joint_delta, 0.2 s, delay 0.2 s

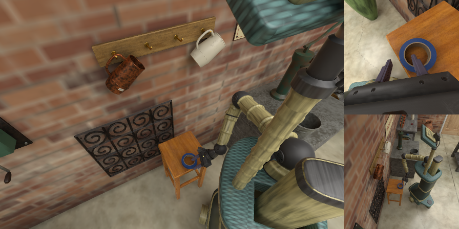R joints -25 98 24 118 -30 -38 111, 151 354 660, -28 61 -74, 91 42 0, 52. Torso joints 753. Camera -334 294 1706, 62 25 -75, 32 -94 -5

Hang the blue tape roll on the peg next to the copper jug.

R482547514434501517501500
